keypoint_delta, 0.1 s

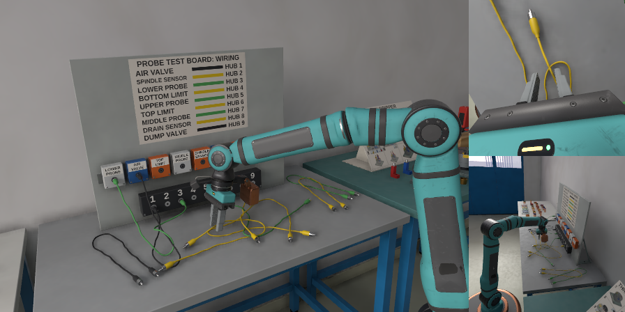R -85 539 992, -18 98 -10, -51 0 86, 31. Base. Camera 582, -2 30 95, 100 5 0

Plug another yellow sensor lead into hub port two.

R501470501464486475463486475 B500500500
